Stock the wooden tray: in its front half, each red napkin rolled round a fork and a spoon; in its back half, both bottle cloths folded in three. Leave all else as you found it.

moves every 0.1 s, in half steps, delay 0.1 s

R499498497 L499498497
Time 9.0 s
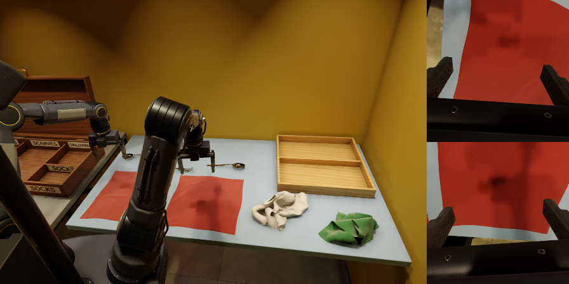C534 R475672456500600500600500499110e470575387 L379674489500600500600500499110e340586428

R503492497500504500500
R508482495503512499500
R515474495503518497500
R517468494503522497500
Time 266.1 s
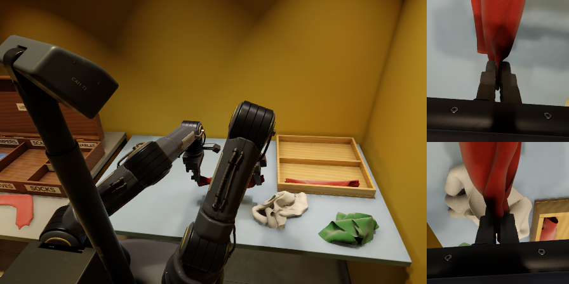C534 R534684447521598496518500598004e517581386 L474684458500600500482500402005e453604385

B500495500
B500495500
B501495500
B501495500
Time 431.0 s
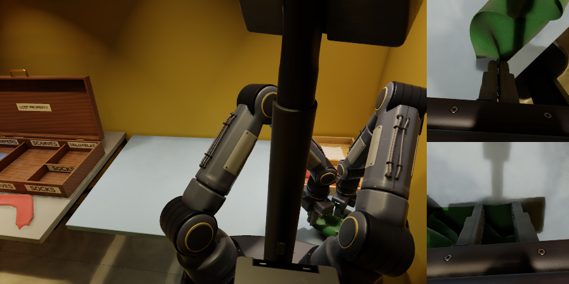C534 R606712426500600500569500572033e609580399 L573695407500600500540500408002e525575401

hold
R499504497502500501500
hold
R499504497500500500496
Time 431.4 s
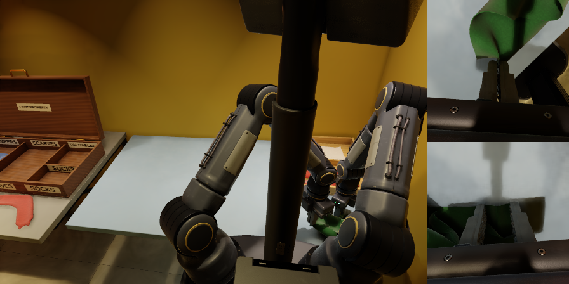C534 R606712426500600500569500573029e609580399 L573695407500600500540500408002e525575401

hold
hold
hold
R498504499503500499496
hold
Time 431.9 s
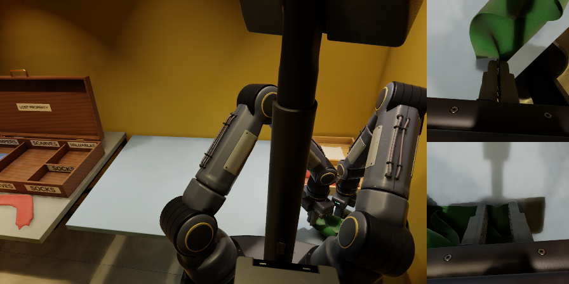C534 R606712426500600499569501573025e609580399 L573695407500600500540500408002e525575401

hold
R498504499500500500500
R498504499500500500495
hold
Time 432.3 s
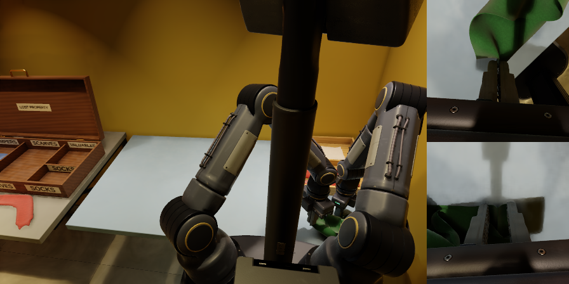C534 R606712426500600500569500572017e609580399 L573695407500600500540500408002e525575401

hold
hold
R499504497502500501496
hold
R501504498501498498500
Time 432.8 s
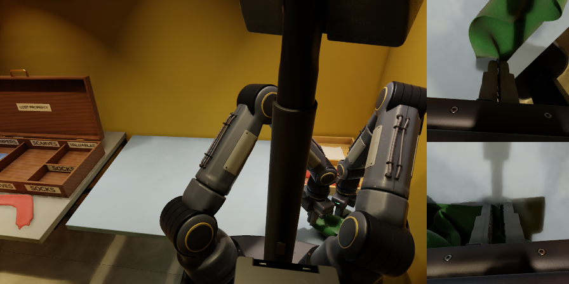C534 R606712426499600500569500572013e610580399 L573695407500600500540500408002e525575401

hold
R498504499500500500497
R498504499500500500497
hold
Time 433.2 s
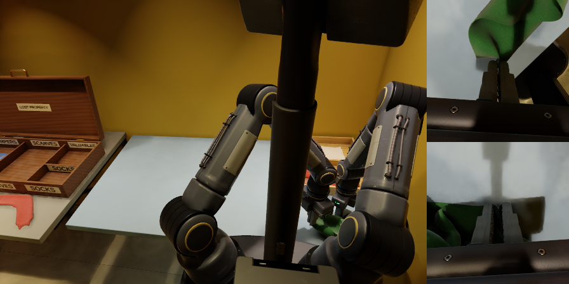C534 R606712426500600499569501573010e610580399 L573695407500600500540500408002e524575401

hold
R499504497503500499497
hold
hold
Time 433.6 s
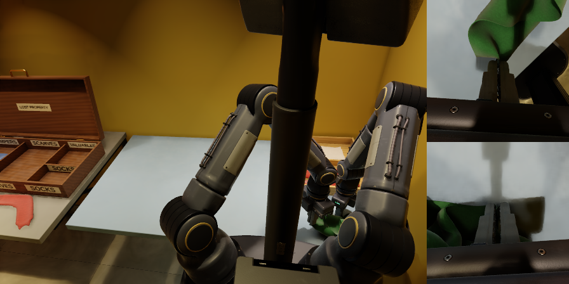C534 R606712426500600500569500573005e609580399 L573695407500600500540500408002e525575401

R499504497500500500500
R499504497500500500495
hold
hold
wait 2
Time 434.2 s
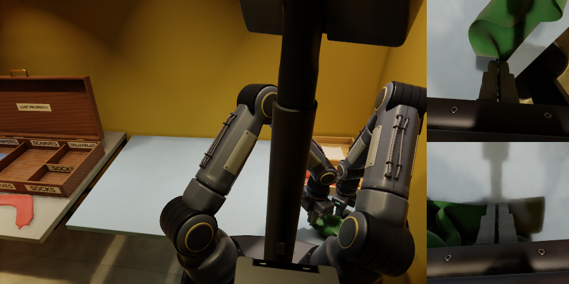C534 R606712426500600500569500573002e609580399 L573695407500600500540500408002e525575401

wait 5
R499492497 L496488500
R498478499500498500500 L493476502500502500500
R498456499 L490460505
R496440499500496500500 L486448508500502500500
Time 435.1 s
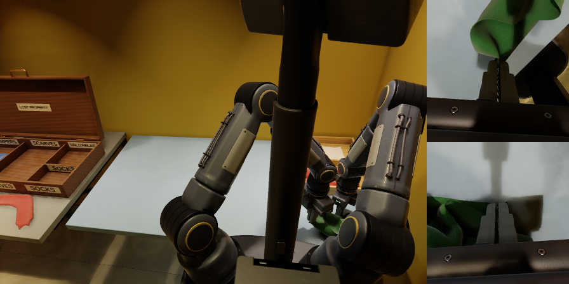C534 R607709426500600500568500573002e609579398 L572692407500600500540500408002e523574401

R496436500500496500500 L484446509500504500500
R496438500500496500500 L482446508500504500500
R496436500500496500500 L481446510500504500500
R496436500500496500500 L482446513500504500500
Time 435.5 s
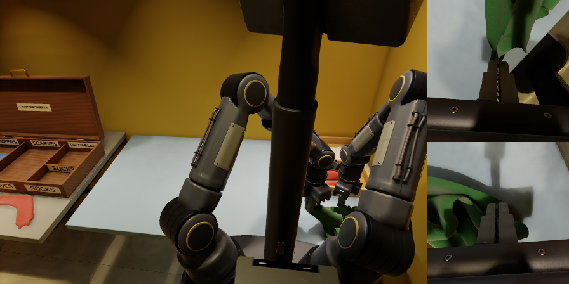C534 R606696426500600500566500575002e610570389 L569680410500600500537500407002e515567400

R497436501500496500500 L480446514500504500500
R496438499500496500500 L480448514501504498500
R496436500500494500500 L479450516501506498500
R496438500500494500500 L477450517501506498500
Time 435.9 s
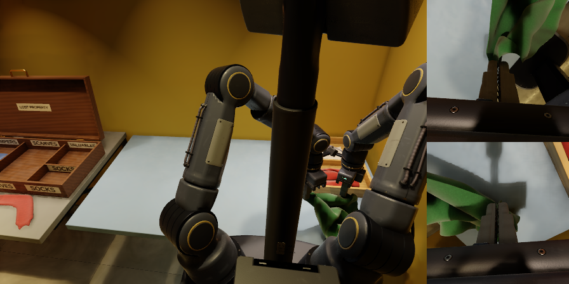C534 R606680427500600500563500578002e609561376 L565667414501600500533500406002e503561399

R496438500502496501500 L477450517501506498500
R494438498501496503500 L477450517501506498500
R494436500501494503500 L477450517501508498500
R496438500501494503500 L478450519501508498500
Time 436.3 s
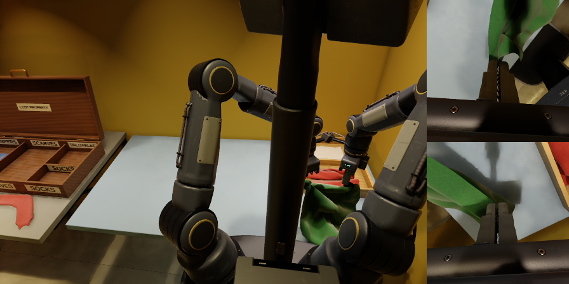C534 R605668427499600501561500579002e609557369 L561657417503600500529500404002e496558398

R496438500501494503500 L478452519501506496500
R494438500501494503500 L478452518501506496500
R493436502501494503500 L477450517501506498500
R493436502501494503500 L478448518501506498500
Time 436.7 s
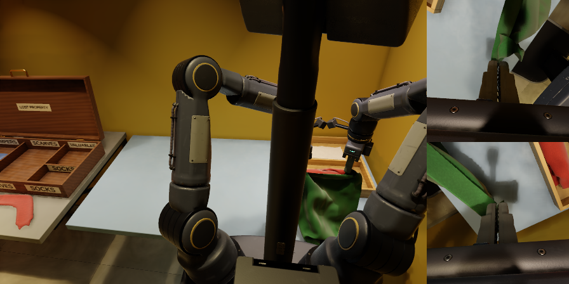C534 R604654427497600503557500582002e608554361 L556647422505600501524500403002e488555396

R493438502502494501500 L480448518501508498500
R493438502502494501500 L480448518501508498500
R493438502501494503500 L478450518501506496500
R493438502501492503500 L478450518501506496500
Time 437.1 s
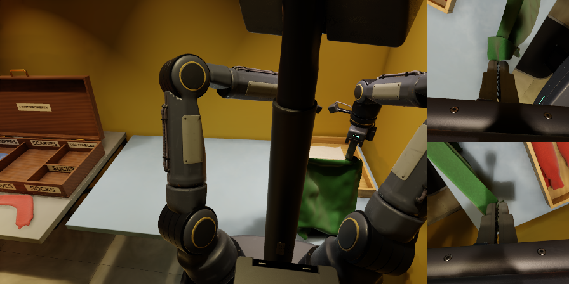C534 R603641428495600504554500584002e607552354 L552636426507600501519500402002e481553394

R492438504503492503500 L480448520501506498500
R494438504503492503500 L480448520501506498500
R494438504501494503500 L478448519501506496500
R494438504501494503500 L478450519501506496500
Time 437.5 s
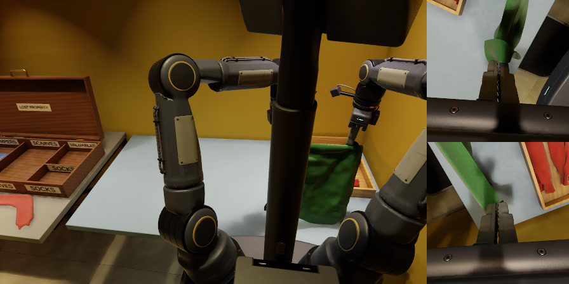C534 R601626429491599505548500588002e606551350 L548623431511599501514500401002e475552391

R494438504501492503500 L478450519501508498500
R496440505501492503500 L478452519501506498500
R499454504502494501500 L481462516500504500500
R499468502 L483472511500504500500
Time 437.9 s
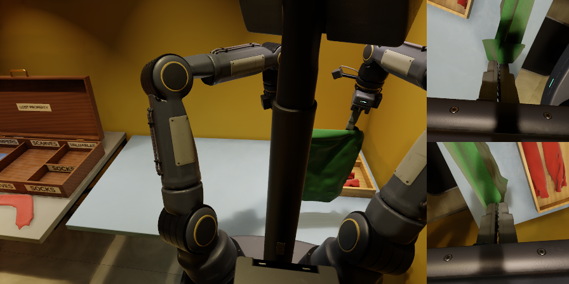C534 R598613431487599506543500590002e606550349 L545613435515599501509500400002e472552391

R504484500 L488488504
R507494498501500498500
L491500501
hold
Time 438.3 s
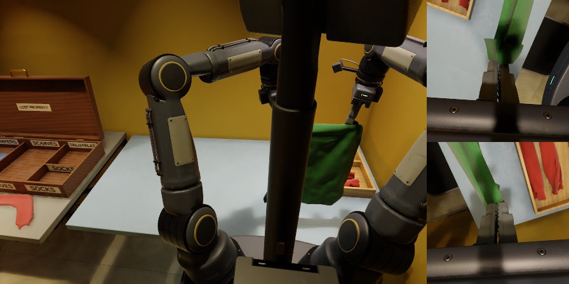C534 R598611431486599506543500590002e606550349 L545611436515599501507499400002e471552390

hold
R503502497500508496500 L496500500500492504500
R500502496500514496500 L499500502500484504500
R498500495499516497500 L501500503501482503500
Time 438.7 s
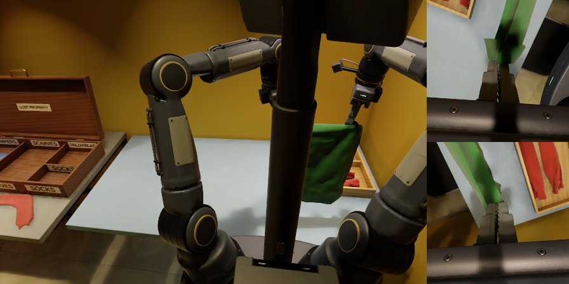C534 R597611431487599507547500588002e606550348 L545611436515599501513499401002e472552390

R495500496499516497500 L504500501501484503500
hold
hold
R501500498500502500500
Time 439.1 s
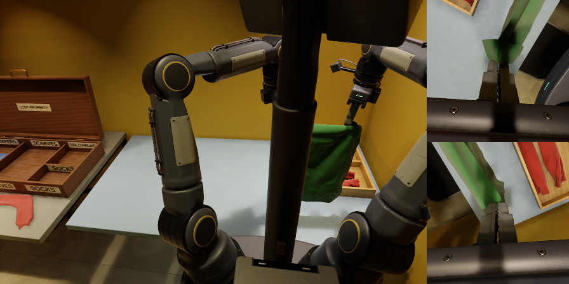C534 R597611431488599507553500585002e605550348 L546611436514599503520500402002e473552390

hold
R499500497
B500504500
B500511500
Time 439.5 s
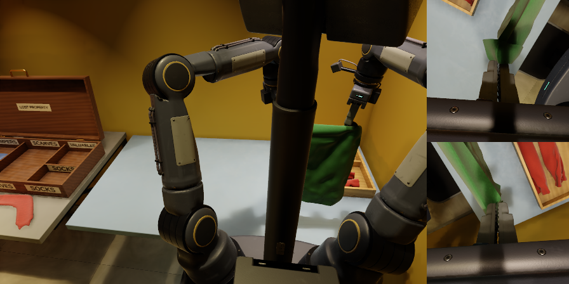C534 R597611431488599507554500584002e605550348 L546611436513599503520500402002e473552391

B501520500
B501529500
B501538500
R496498499 B502544500
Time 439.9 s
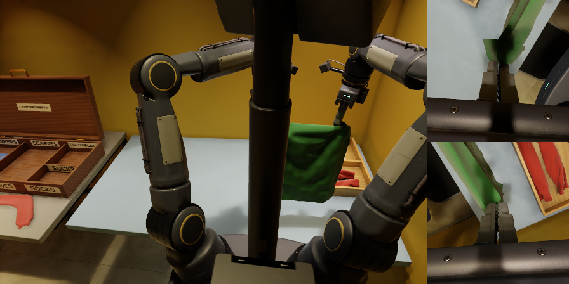C534 R585612433488599507554500584002e593550350 L534611439513599503520500402002e461552393

B502550500
B502557499
B502560499
B503566500
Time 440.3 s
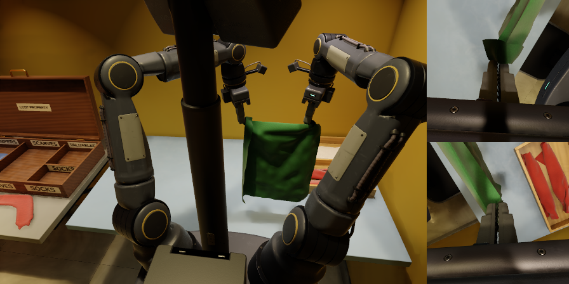C534 R565612438488599507554500584002e576550354 L514611443513599503520500402002e444552397

B503569500
B503568500
B502570500
B502570500
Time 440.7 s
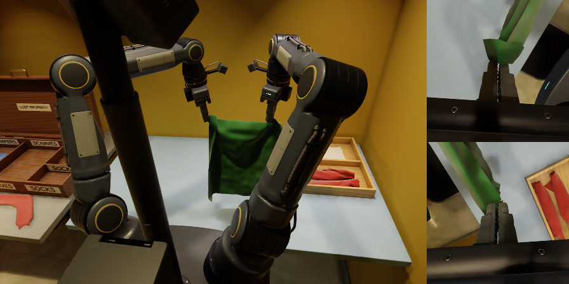C534 R532612445488599507554500584002e540550362 L481611451513599503520500402002e408552405

B503568500
B503563499
L503500499 B502559499
B502554500
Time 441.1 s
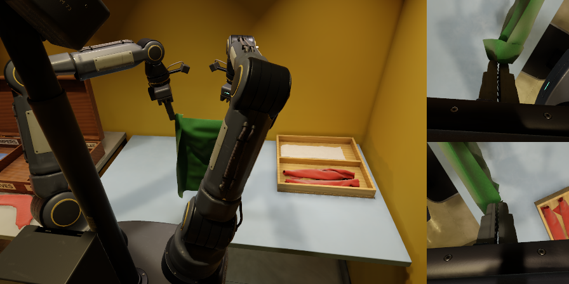C534 R507612450488599507554500584002e519550367 L456611456513599502519500402002e387552410

B502548500
B501542500
B501534500
B501525500
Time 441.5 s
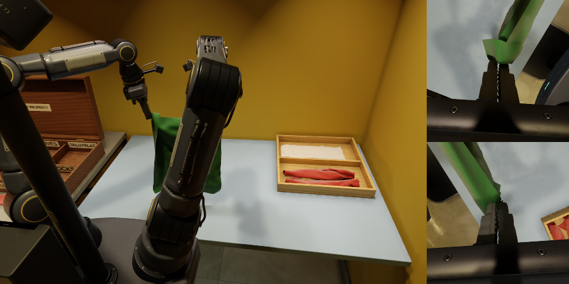C534 R486611455488599507554500584002e495550372 L435611461514599503519500402002e363552415

B501517500
B500508500
hold
hold
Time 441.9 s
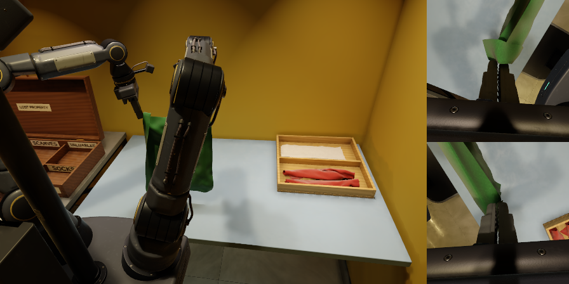C534 R481611456488599507554500584002e490550373 L431611462514599502519500402002e358552416

hold
hold
hold
hold
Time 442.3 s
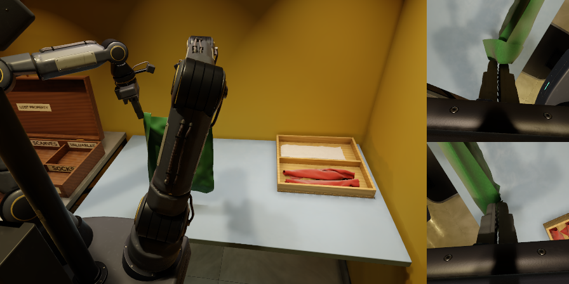C534 R482612456488599507554500584002e490550373 L431611462513599503519500402002e358552416

hold
hold
hold
hold
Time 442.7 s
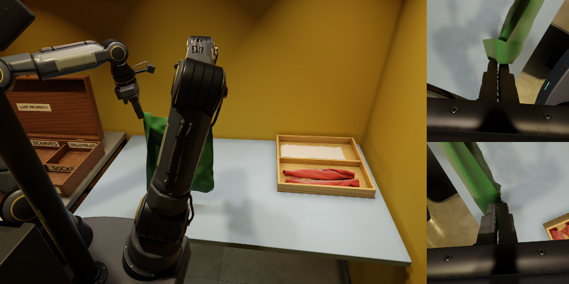C534 R482612456488599507554500584002e490550373 L431611462513599503519500402002e358552416

hold
hold
hold
hold
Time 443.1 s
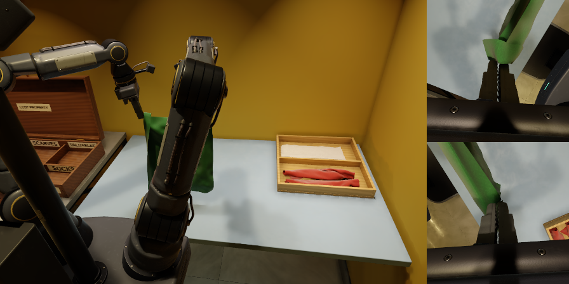C534 R482612456488599507554500584002e490550373 L431611462513599503519500402002e358552416

hold
R498498506500504500500 L499498504500496500500
R497498514502510501500 L498498512501490498500
R497498525502516501500 L497500525501482498500
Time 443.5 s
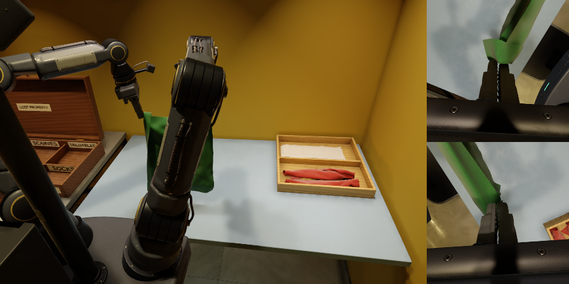C534 R482611457488599508556500583002e490550373 L431611462514599503521500402002e358552416

R499498532501520503500 L497500531501476496500
R499500536503522503500 L497498537501474496500
R497498535503522503500 L497498537501474496500
R497498535504522501500 L497498537503474497500
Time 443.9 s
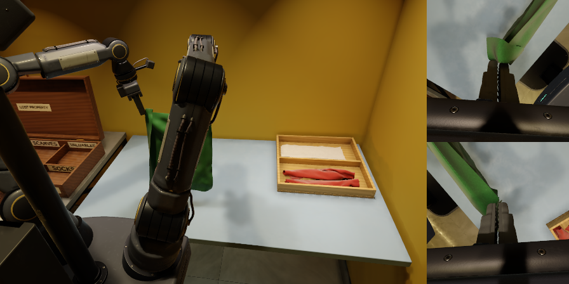C534 R482612464487599511568500573002e490551378 L431611470515599506538500408002e360552418

R499498538504522501500 L497500537503474497500
R499498538505524504500 L499498538504474495500
R498498540505524504500 L500498540504474495500
R498498540506522502500 L499498542503476497500
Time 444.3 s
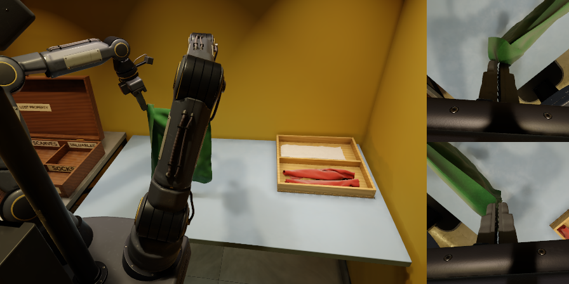C534 R482612473487598516580500560002e490552384 L431611479517598511556500417002e362553420

R499498542506522502500 L499500542503476497500
R499498542506522502500 L499500542504474495500
R499500542506522502500 L499498542504474495500
R499500542506522502500 L498500544506474496500
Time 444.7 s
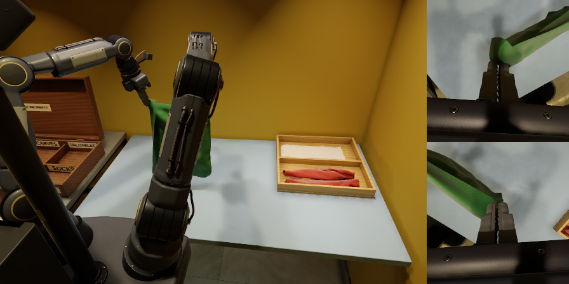C534 R482611483489597522589500546002e489554391 L431611489517597516570500429002e365555423

R499500542506522502500 L500502547506476496500
R499500542506520502500 L500500547506476496500
R498502544506520502500 L499500549506474496500
R499504542506520502500 L500502547505474498500
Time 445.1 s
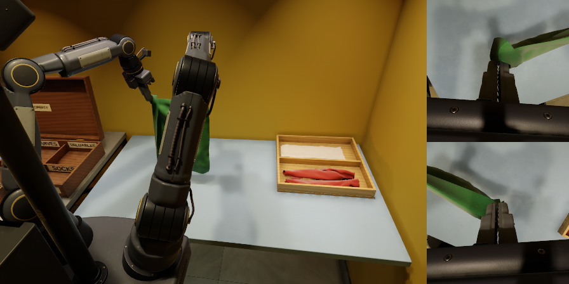C534 R482612493491596527595500531002e487556397 L432612499516596523583500444002e369557427

R499502542508522501500 L499504549505476498500
R498502544508520501500 L501504549508476496500
R498502544506520500500 L501502549508476496500
R501504543506520500500 L501502548508476496500
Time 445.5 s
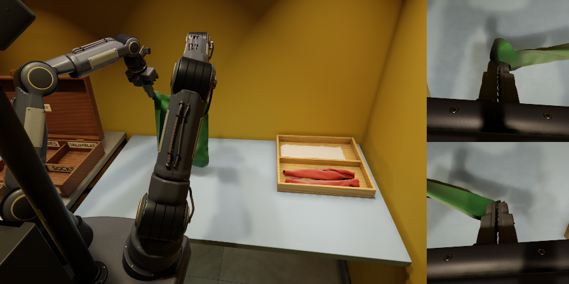C534 R482613503495594532599500516002e485558404 L432613511513595530592500460002e375561431

R500502540508518501500 L500504547507478498500
R499500532506514500500 L501502537507484498500
R499500521504510500500 L499500525504488500500
R499500508 L498498510503494499500
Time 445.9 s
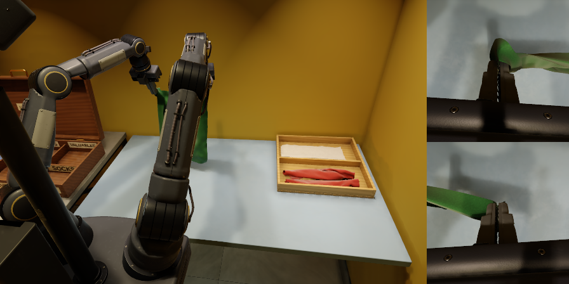C534 R482614512499593537600500503002e482562411 L432614521509593536597500474002e381567436

hold
hold
hold
hold
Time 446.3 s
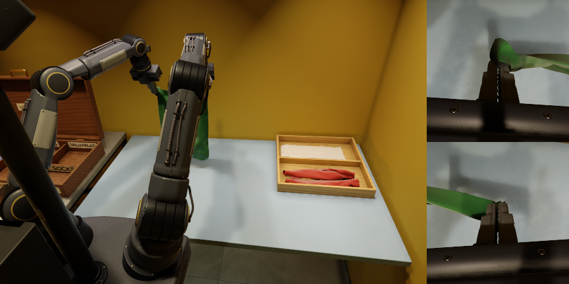C534 R482614512499593537600500503002e481562411 L432614521510593536597500475002e381567436

hold
hold
hold
hold
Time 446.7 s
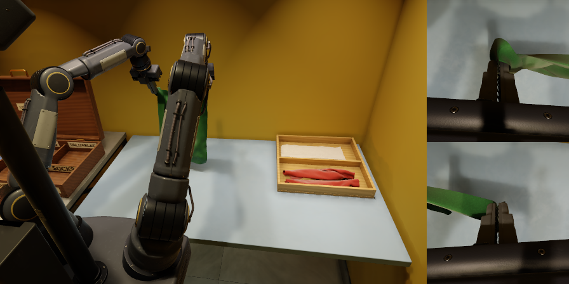C534 R482614512499593537600500503002e482562411 L433614521510593536597500475002e381567436

hold
hold
hold
hold
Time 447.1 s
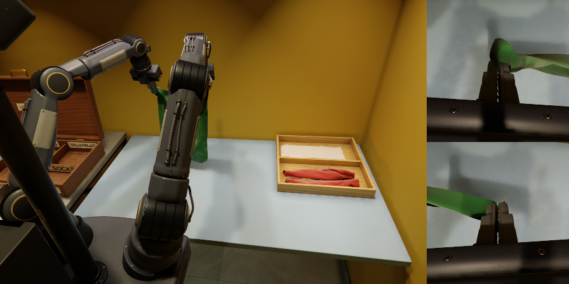C534 R482614512499593537600500503002e482562411 L433614521510593536597500475002e381567436

hold
hold
hold
hold
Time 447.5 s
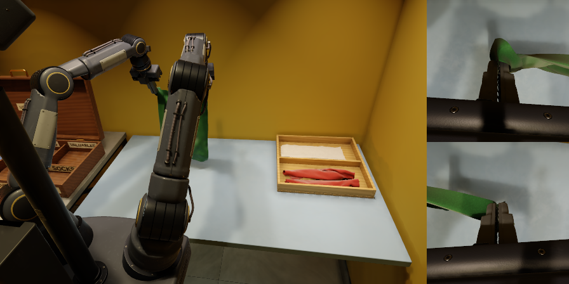C534 R482614512499593537600500503002e482562411 L433614521510593536597500475002e381567436

hold
hold
hold
hold
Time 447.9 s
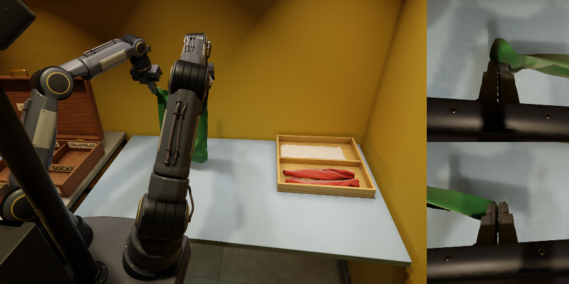C534 R482614512499593537600500503002e482562411 L433614521510593536597500475002e381567436

hold
hold
hold
hold
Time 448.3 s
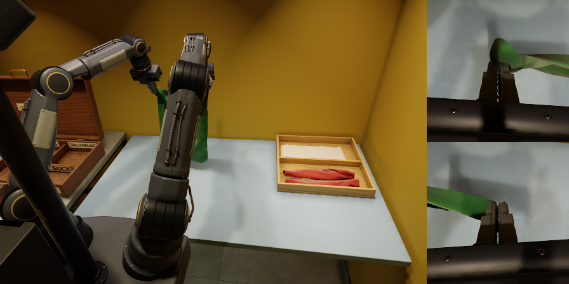C534 R482614512499593537600500503002e482562411 L433614521510593536597500475002e381567436

hold
hold
hold
hold
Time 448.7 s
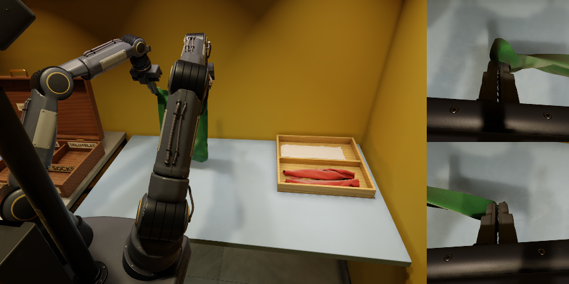C534 R482614512499593537600500503002e482562411 L433614521510593536597500475002e381567436

hold
hold
hold
hold
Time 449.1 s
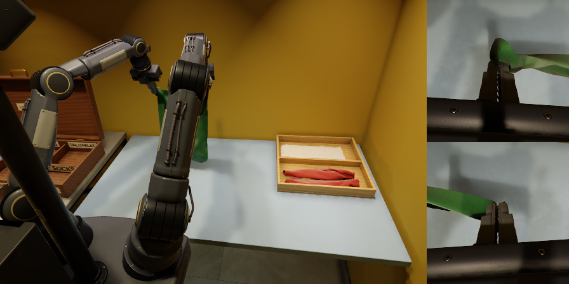C534 R482614512499593537600500503002e482562411 L433614521510593536597500475002e381567436

L499498497501504503500
L499498497500510506500
L499500497501516509500
R501498498 L498500499502522511500
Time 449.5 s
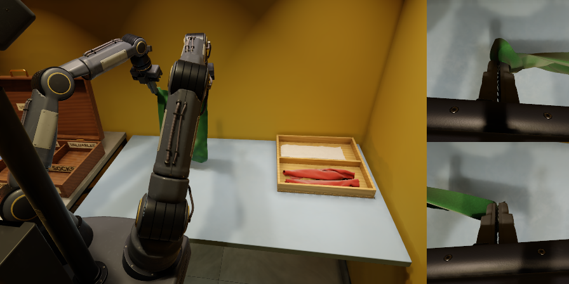C534 R482614512499593537600500503002e482562411 L433614521509593536595503470002e382567436

L499498497501524513500
L499498497501526513500
L499498497504526512500
L498498499504526512500
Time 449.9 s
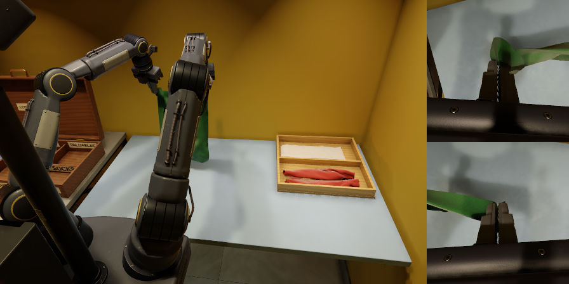C534 R483614512499593537600500503002e482562411 L433614521506593536587512453002e383568437

L499498497502528511500
L499500497502528511500
L499498497502528511500
L498498499503528510500
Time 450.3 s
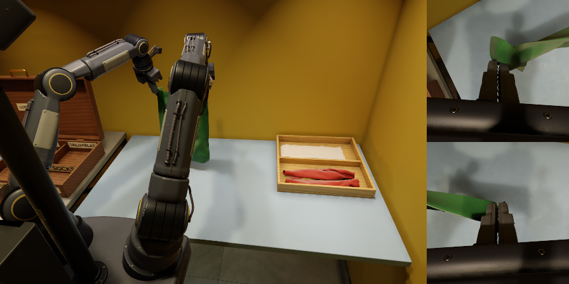C534 R483614512499593537600500503002e482562411 L433614521506593537574521436002e382568437

L498498499503530510500
L499498497502530511500
L499498497502530511500
L499500497502530511500
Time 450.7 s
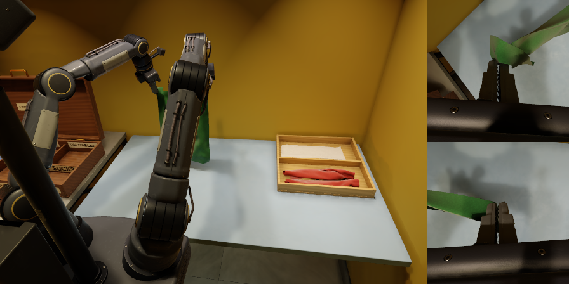C534 R483614512499593537600500503002e482562411 L433614521506593537556527421002e382568438

L499498497502528511500
L499498497503530514500
L499498497503530514500
L501498498502530511500
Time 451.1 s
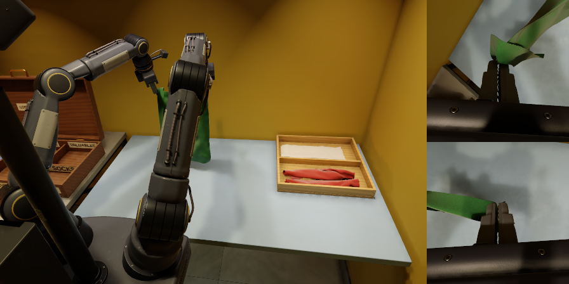C534 R483614512499593537600500503002e482562411 L433614522506593537534533412002e381569438

L498498499502530511500
L498500499502530511500
L499500497502532511500
L498498499502532511500
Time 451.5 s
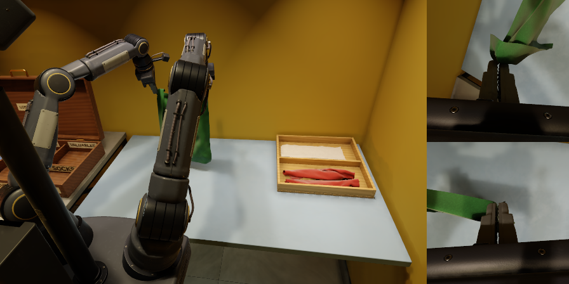C534 R483614512499593537600500503002e482562411 L433614522506593537510536407002e381569439

L498498499500532511500
L499498497500530511500
L499498497500518506500
hold
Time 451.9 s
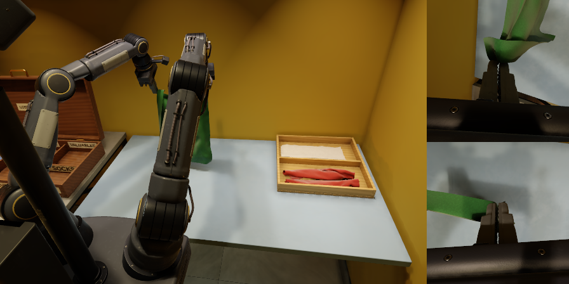C534 R483614512499593537600500503002e482562411 L433614522507593536486537408002e380570440

L499500497500500500500
hold
L499498497500502500500
L499498497500512504500
